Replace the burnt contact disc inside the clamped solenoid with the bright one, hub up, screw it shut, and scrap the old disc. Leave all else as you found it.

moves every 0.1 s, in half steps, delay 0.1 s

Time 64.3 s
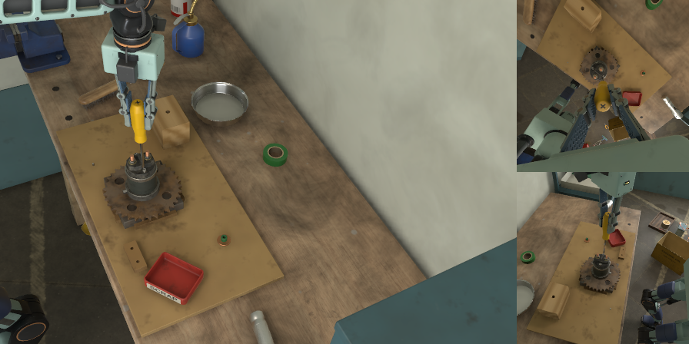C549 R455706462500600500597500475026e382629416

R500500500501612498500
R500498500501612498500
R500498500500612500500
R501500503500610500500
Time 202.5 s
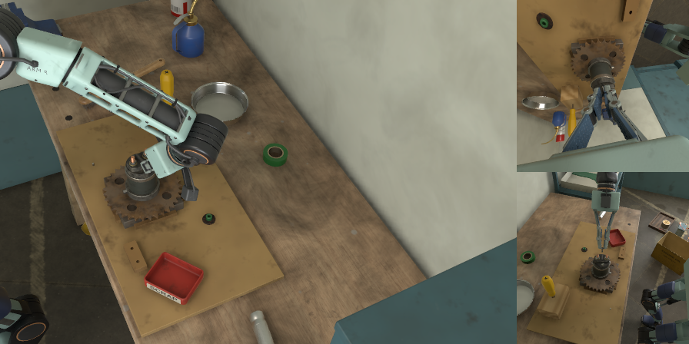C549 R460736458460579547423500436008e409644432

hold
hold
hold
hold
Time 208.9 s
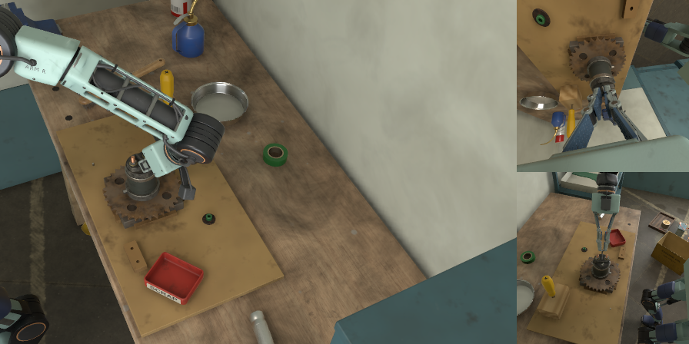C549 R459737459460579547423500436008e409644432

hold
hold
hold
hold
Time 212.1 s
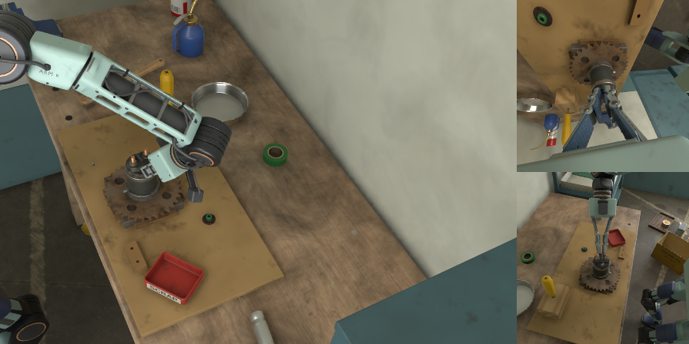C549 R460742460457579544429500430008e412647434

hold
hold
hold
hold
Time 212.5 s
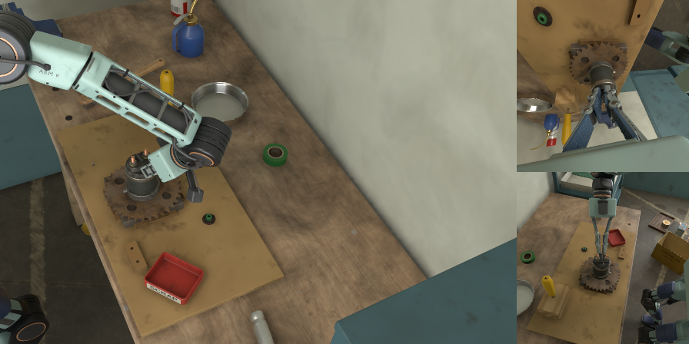C549 R460742460457579544429500430008e412647434

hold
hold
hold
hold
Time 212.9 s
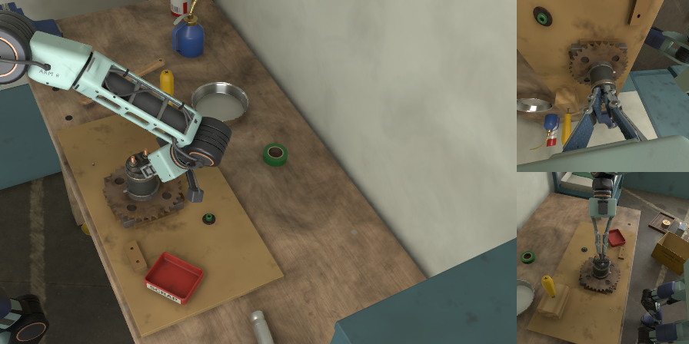C549 R460742460457579544429500430008e412647434

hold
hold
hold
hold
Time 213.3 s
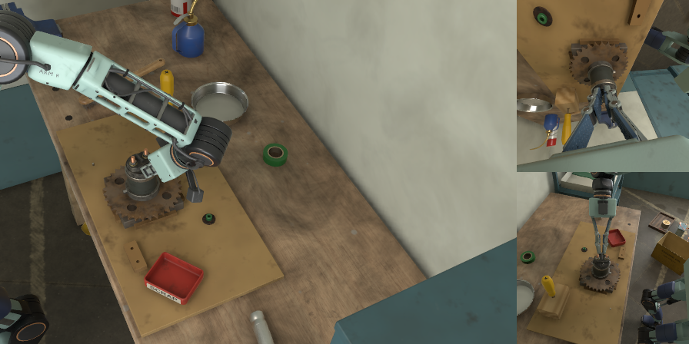C549 R460742460457579544429500430008e412647434

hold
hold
R500500500500502500500
R498500499500506500500
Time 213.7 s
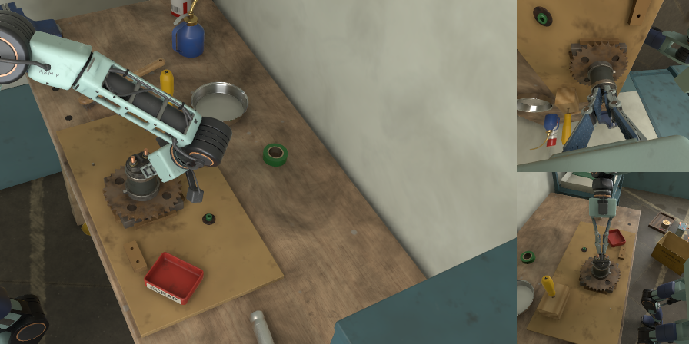C549 R460742460457579544429500430008e412647434

R497500497500510500500
R497500497500510500500
R496500499500510500500
R496500499500510500500
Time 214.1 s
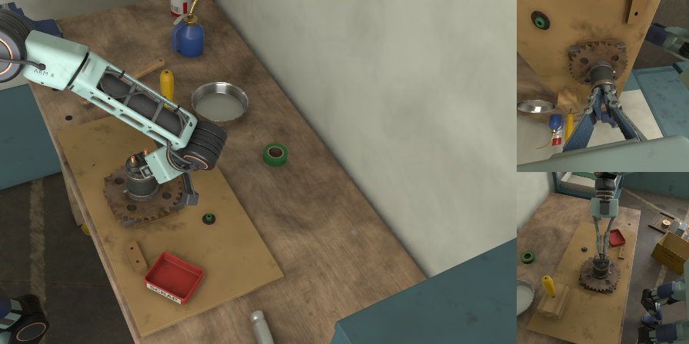C549 R460742459460579547425500434008e411646433

R497500497500510500500
R497500497500510500500
R497500497500510500500
R498500499500510500500
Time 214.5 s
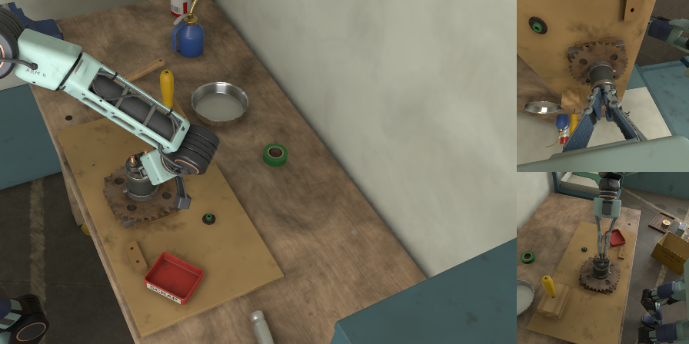C549 R459742459463579550420500440008e409644432

R496500499500510500500
R496500499500510500500
R496498499500510500500
R496500499499510502500
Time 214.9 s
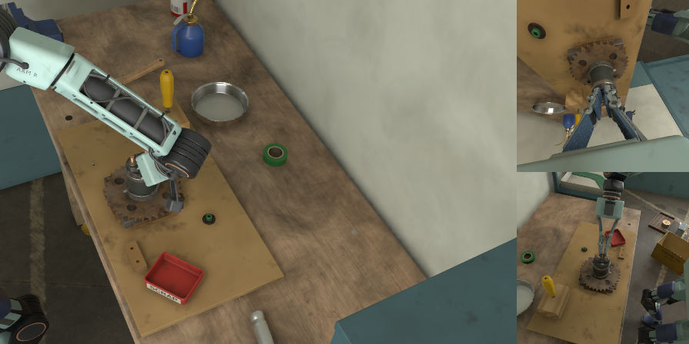C549 R458742458468579553415501447008e407642431

R497500497500512500500
R497500497500510500500
R496498499500506500500
hold
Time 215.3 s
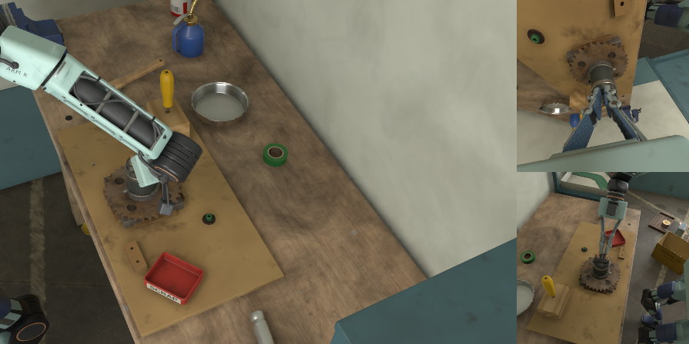C549 R458742458472578555411501454008e404640429

hold
hold
hold
R500500500500502500500
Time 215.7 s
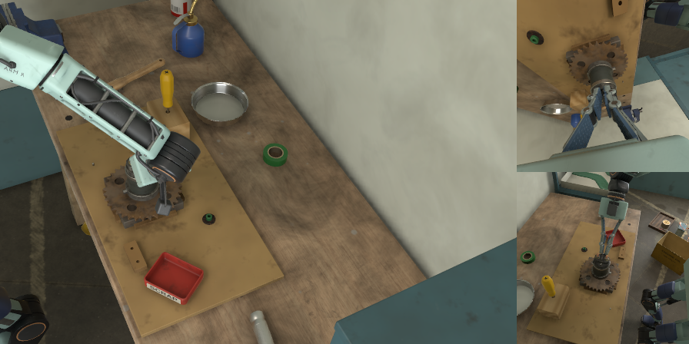C549 R458742458472578555411500455008e404640429

hold
hold
hold
hold
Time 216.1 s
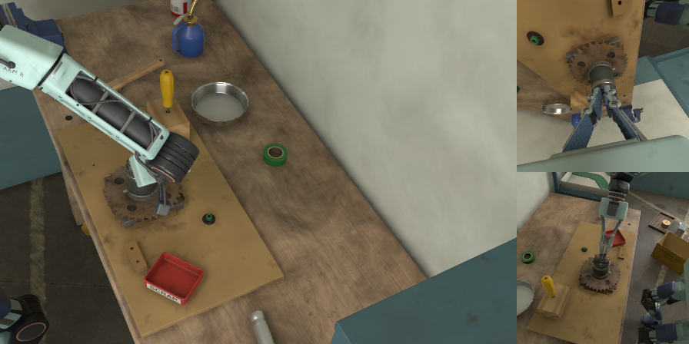C549 R458742458473579556410500456008e404640429

hold
hold
hold
hold
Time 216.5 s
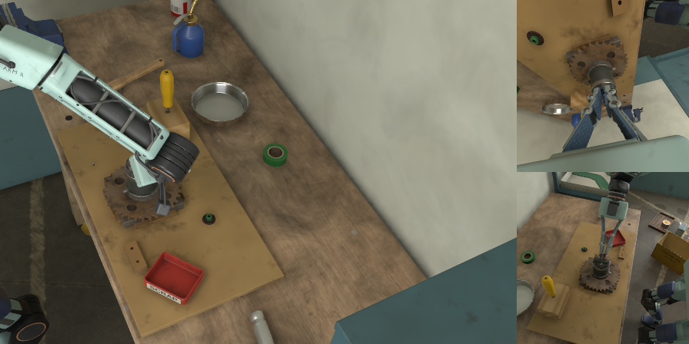C549 R458742458473579556410500456008e403640429

hold
hold
hold
hold
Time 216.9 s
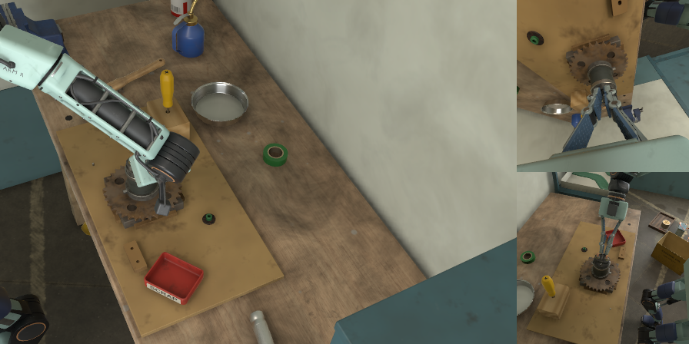C549 R458742458473578556410500456008e404640429

hold
hold
hold
hold
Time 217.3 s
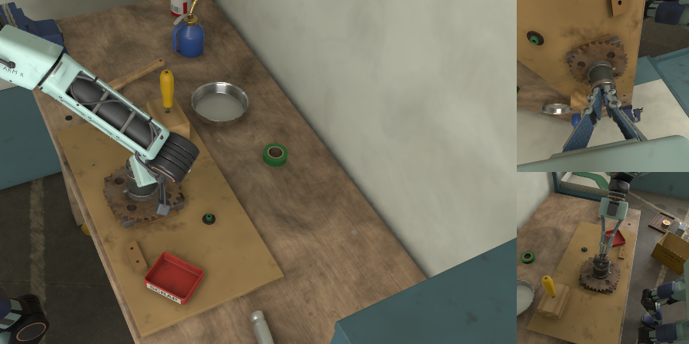C549 R458742458473578556410500456008e404640429

hold
R503502499
hold
R502502501
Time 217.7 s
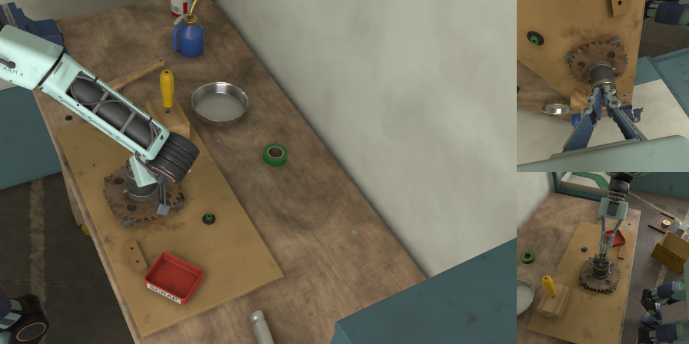C549 R458742458473579556410500456008e404640429

R502502501
R500502500
hold
R500500500
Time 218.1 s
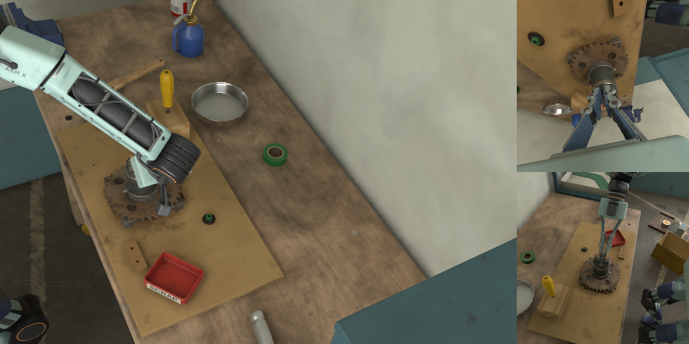C549 R458742458473578556410500456008e404640429

hold
hold
hold
hold
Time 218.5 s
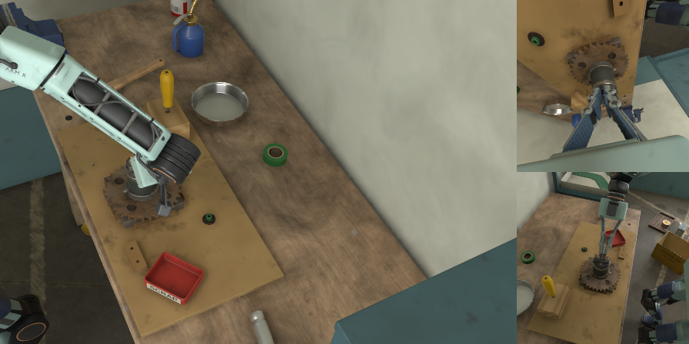C549 R458742458473578556410500456008e404640429

R500500500500500500512
hold
hold
hold
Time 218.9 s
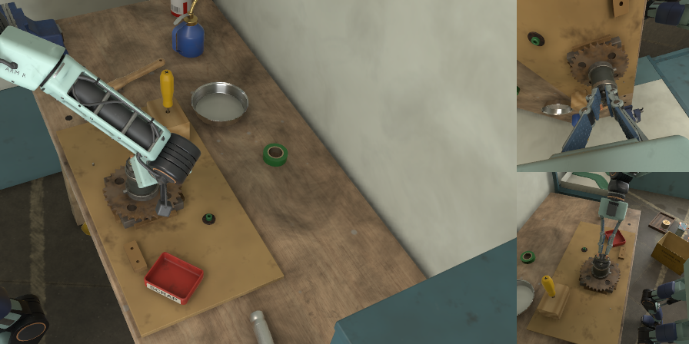C549 R458742458473579556410500456019e404640429

hold
hold
hold
hold
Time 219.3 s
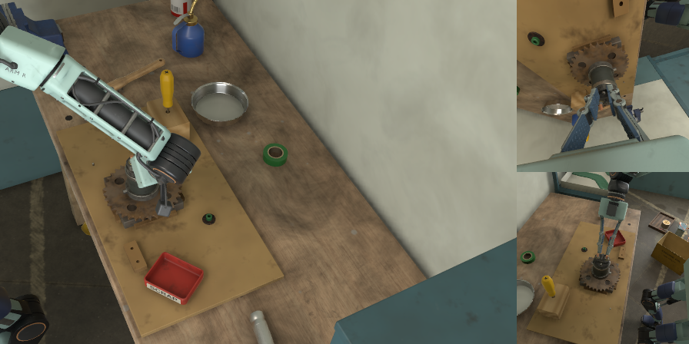C549 R458742458473578556410500456020e404640429

hold
hold
hold
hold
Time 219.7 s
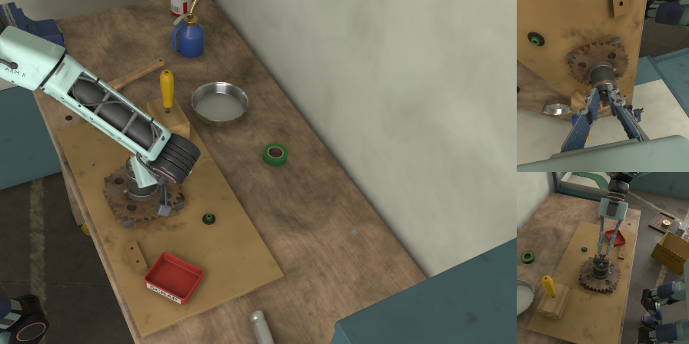C549 R458742458473578556410500456020e404640429

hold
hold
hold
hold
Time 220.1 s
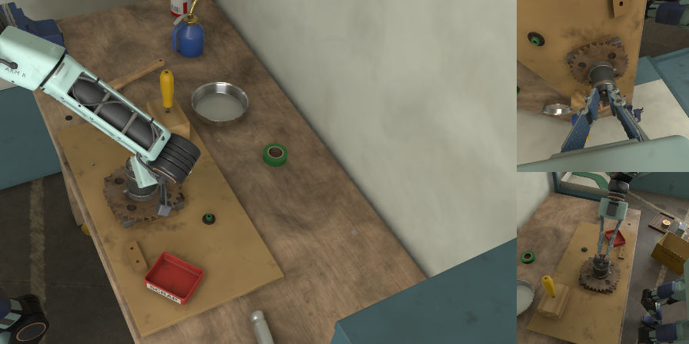C549 R458742458473578556410500456020e404640429

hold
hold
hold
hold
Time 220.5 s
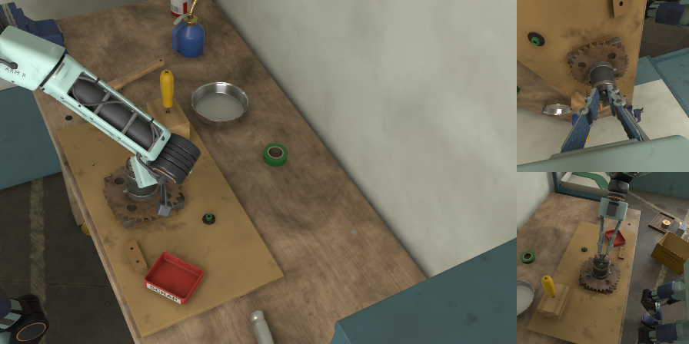C549 R458742458473578556410500456020e404640429

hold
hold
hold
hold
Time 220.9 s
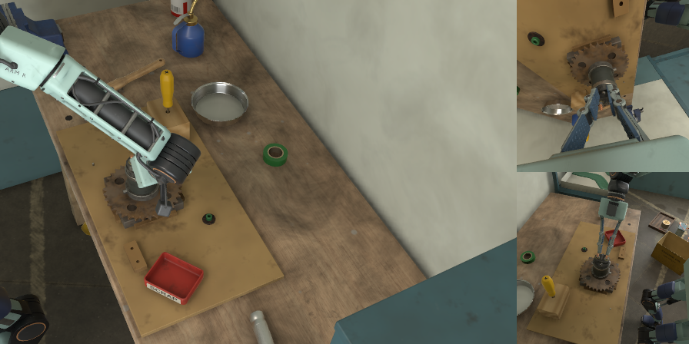C549 R458742458473578556410500456020e404640429

R504486491
R509470484498498499500
R509462484491490494500
R503462493485484490500
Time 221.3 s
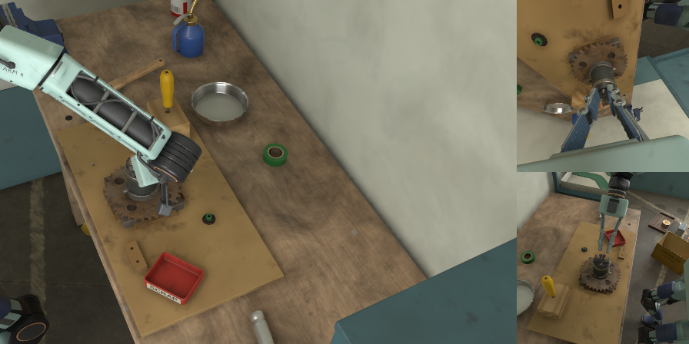C549 R459739456473579555411500455020e403640428

R500462500481480488500
R500464500480478486500e468488511
R500464500480476486500
R497466503479478487500
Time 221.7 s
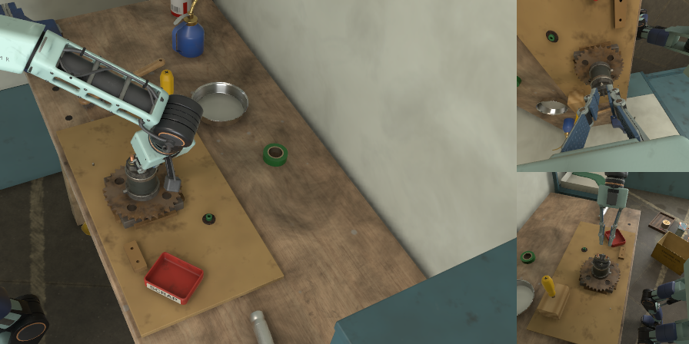C549 R459731455474588540418502443020e397637429

R499472502485484490500
R500482500490488494500
R500490500495494496500
R500498500498498499500
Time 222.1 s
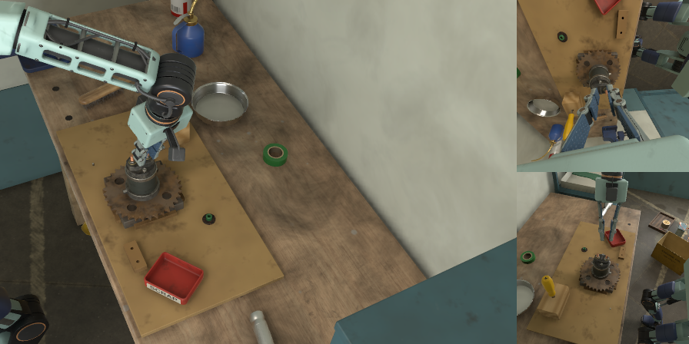C549 R459725455477594526426501433020e392635429

R500500500
hold
hold
hold
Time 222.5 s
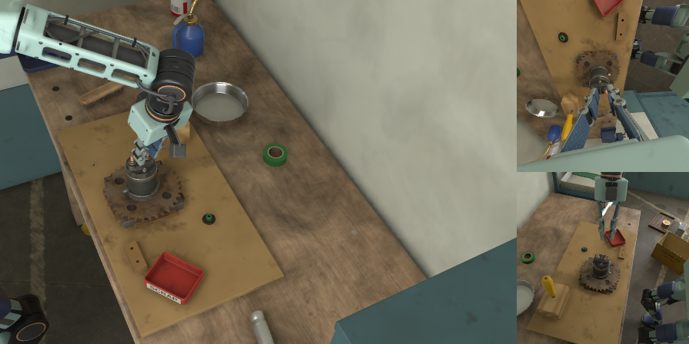C549 R459725455477594525427500432020e392635429

hold
R499490513500488494536
R500480528502472490500
R501478546503460486500
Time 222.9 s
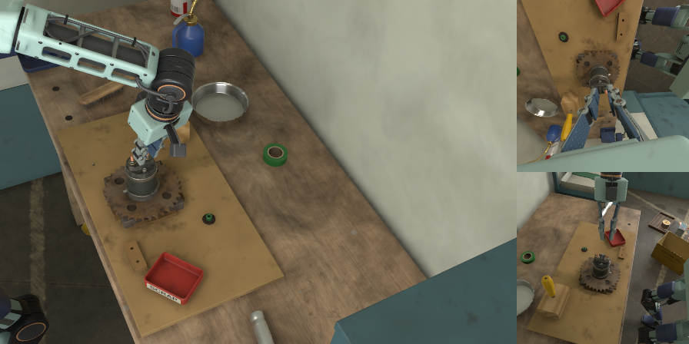C549 R459724456477594525429502430020e391634429

R505486558502454484500
R504488566503450482500
R502490570503446482500
R503492568502446484500
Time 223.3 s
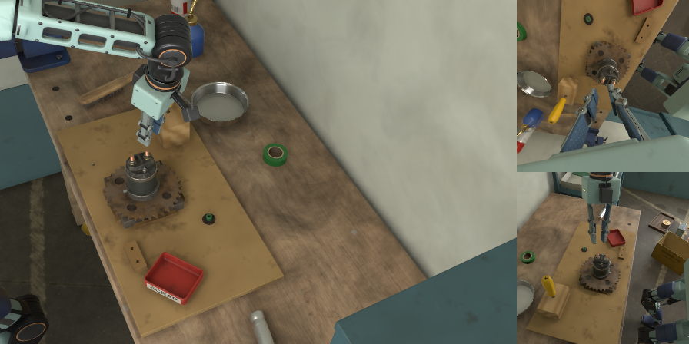C549 R460720468481596520457510410030e390635432

R504494571502446484500
R504496572502446484500
R504496571501444486500
R504496571499444487500
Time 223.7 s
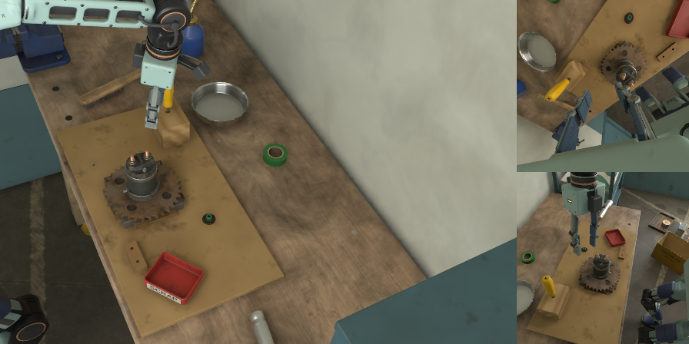C549 R460718483487598514498514401056e391637437

R504498571499446487500
R502496572499444487500
R502496570498444488500
R504496571496444490500
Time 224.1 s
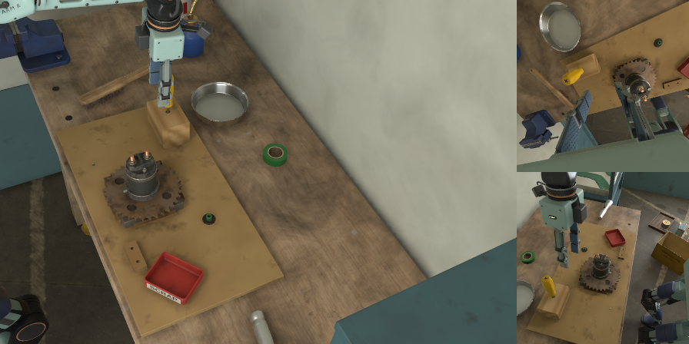C549 R461717499492599508541511409056e394642445

R504498571496446490500e516538547
R502498565497448492500e515540545
R503498557496454494500
R505498543498466495500
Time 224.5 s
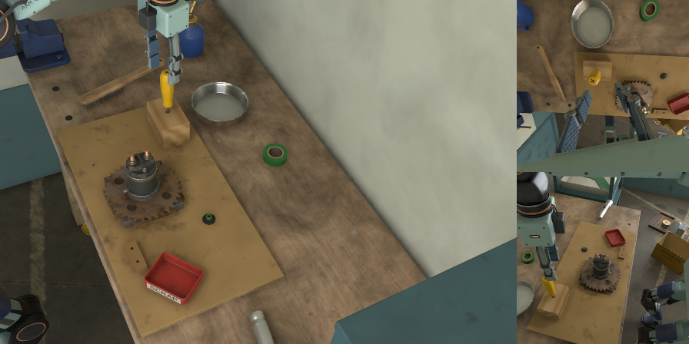C549 R461717514497600502575504433056e398651455

R502500527499478497500
R499498513
R501500503501498498500
hold
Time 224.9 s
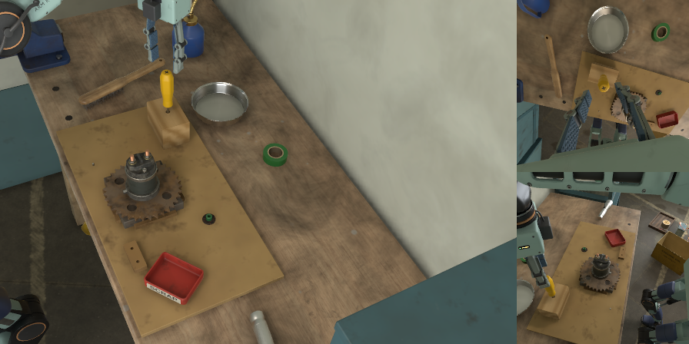C549 R462716520499600500586501448056e401656459

hold
hold
hold
hold
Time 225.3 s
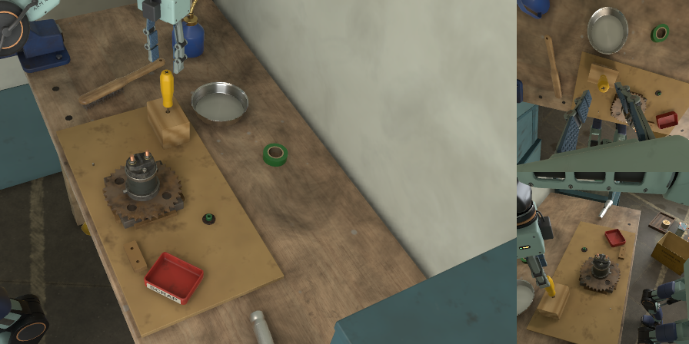C549 R462716520500600500586500448056e400655459

hold
hold
hold
hold
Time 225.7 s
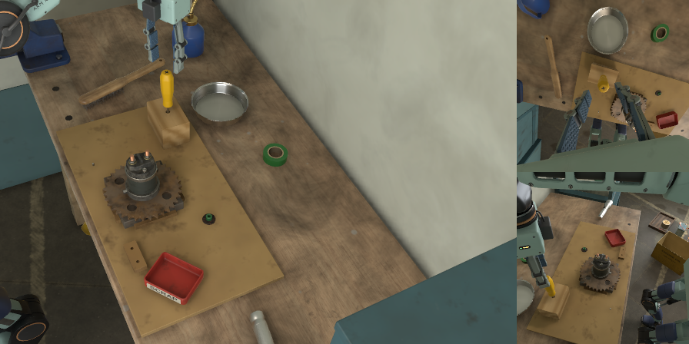C549 R462716520500600500586500448056e400655459

hold
hold
hold
hold
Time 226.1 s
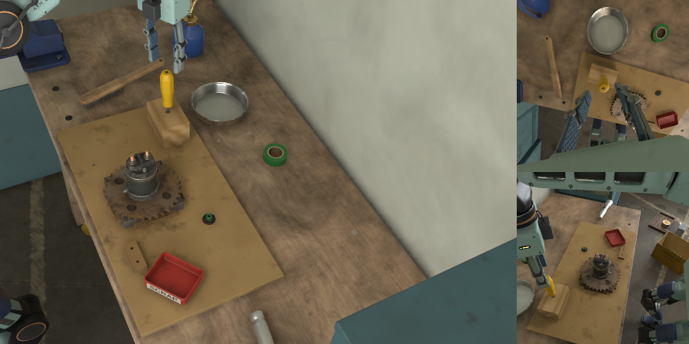C549 R462716520500600500586500448056e400655459

hold
hold
R500502500
R500514500
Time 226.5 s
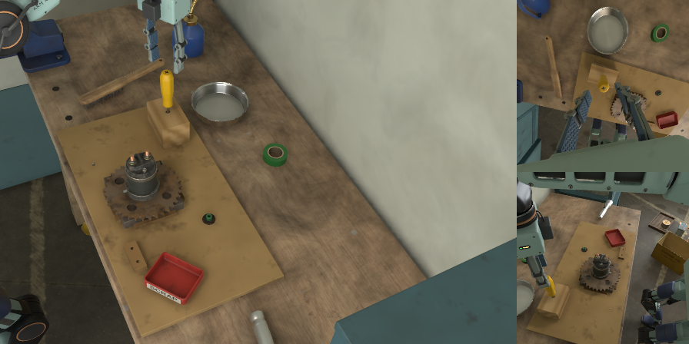C549 R462716520500600500586500448056e400655459

R500530500
R500548500
R500558500
R501558498
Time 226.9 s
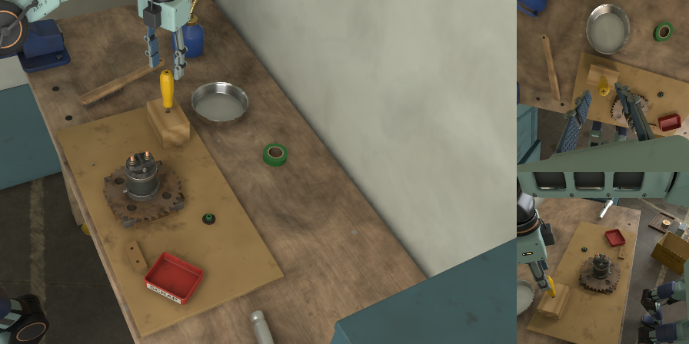C549 R462723520500600500586500448056e400655459

R501554498
R500542500
R500528500
R500512500
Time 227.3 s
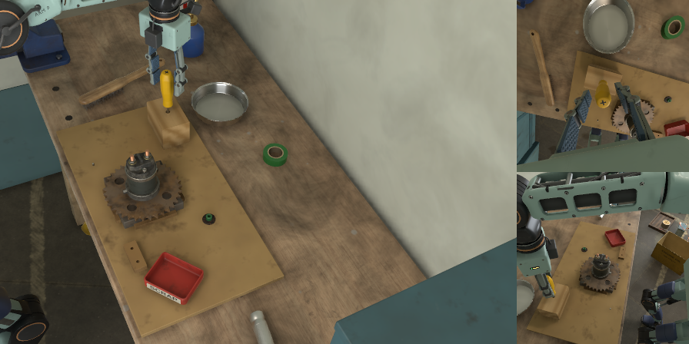C549 R462734520500600500586500448056e399656460

hold
hold
hold
hold
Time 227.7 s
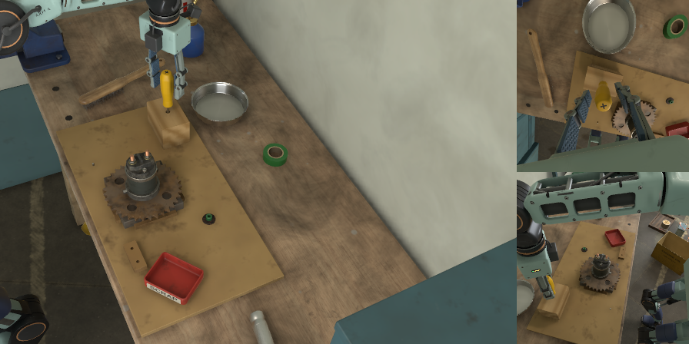C549 R462736520500600500586500448056e399656460

hold
hold
hold
hold
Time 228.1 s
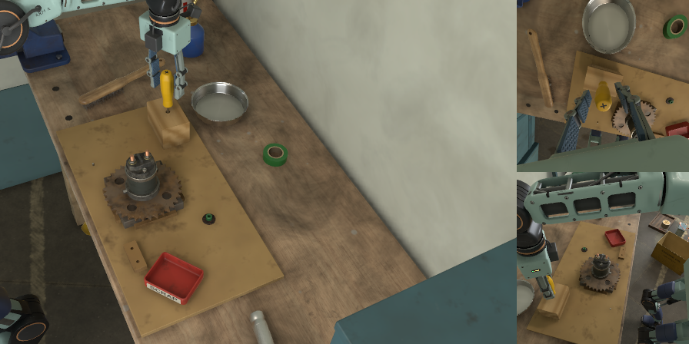C549 R462736520500600500586500448056e399656460

hold
hold
hold
hold
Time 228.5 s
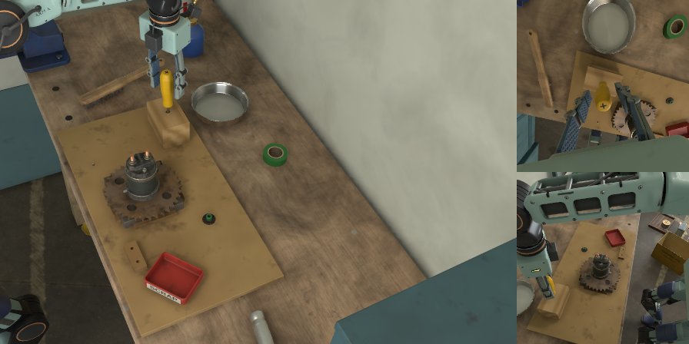C549 R462736520500600500586500448056e399656460

R500500500502500501460
R500500500502500501460
R500500500500500500460
R500500500500500500460
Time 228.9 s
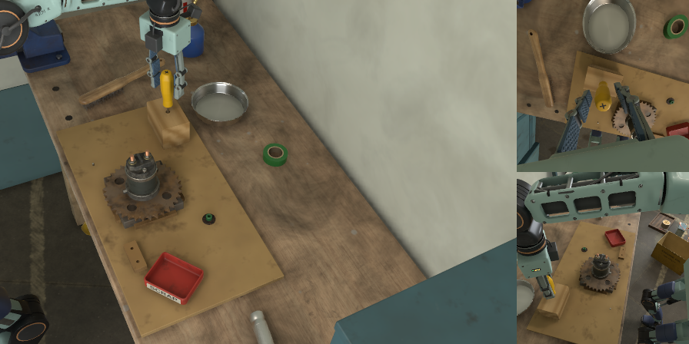C549 R462736520500600501586501448049e399656460

R500500500500500500463
R500500500
hold
hold
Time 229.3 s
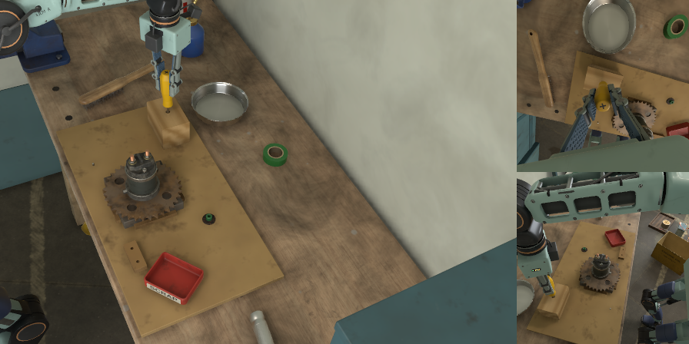C549 R462736520500600501586501448026e399656460

hold
hold
hold
R500496500
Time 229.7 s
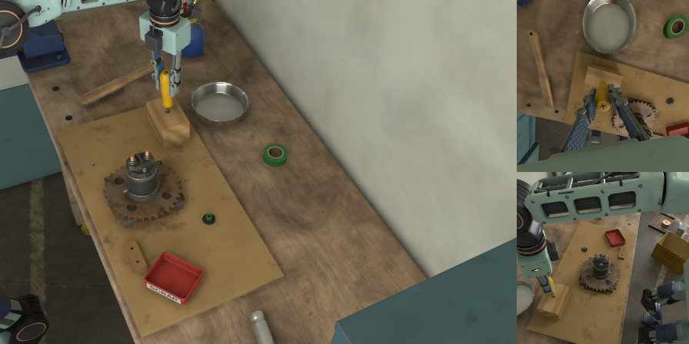C549 R462736520500600501586501448026e399656460

R500478500
R500454500
R500430500
R500416500500498500500
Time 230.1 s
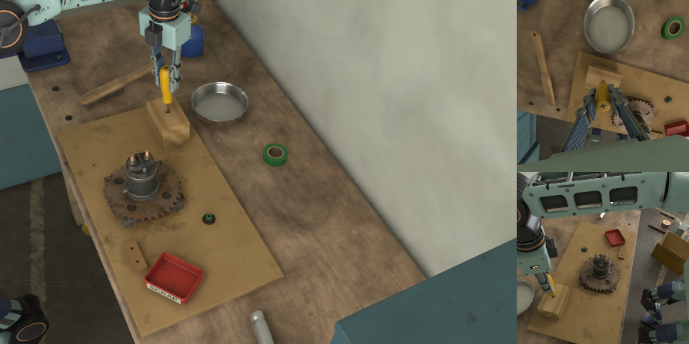C549 R462731520500600501586501448026e399655459

R500416496500486500500
R498420488500474500500
R497434471499458502500
R494446455499446502500
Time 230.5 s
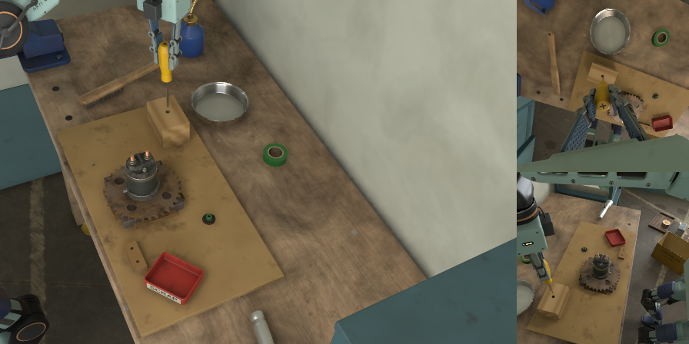C549 R462713519500600501590500457026e401654457

R493460441500440500500
R494468435498440499500
R492474432498440499500e475460454
R493478431499440502500e474462453
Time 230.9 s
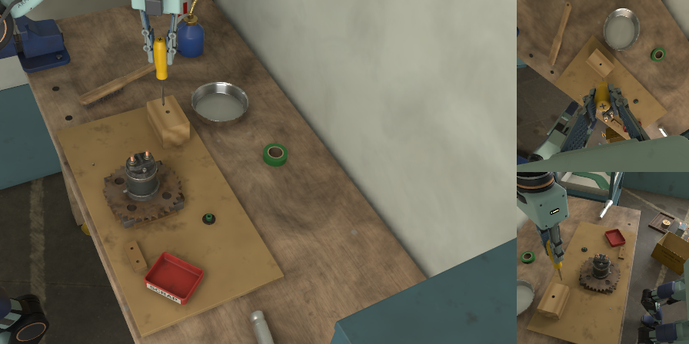C549 R461703507500600501600500499026e398645447

R491480432499440502500
R493482431500440500500
R492486428498438499500
R491486430497438501500
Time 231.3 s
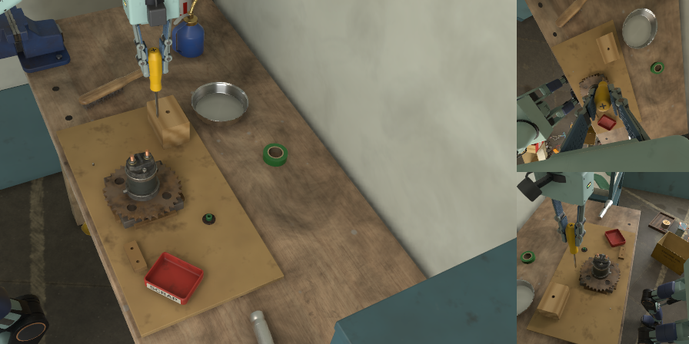C549 R459699492500600501590500543026e392637436

R491488430499438502500
R491490430499440502500
R492492428500440500500
R492496432500442500500
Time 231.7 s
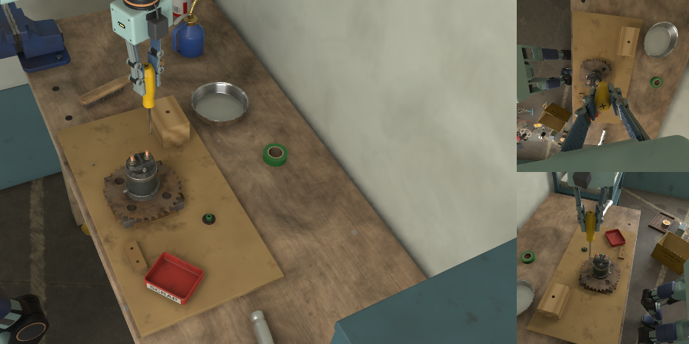C549 R457697476500600500561500579026e387632425

R494506439500448500500
R494514450497454501500
R496522473497470501500
R499528491500488500500
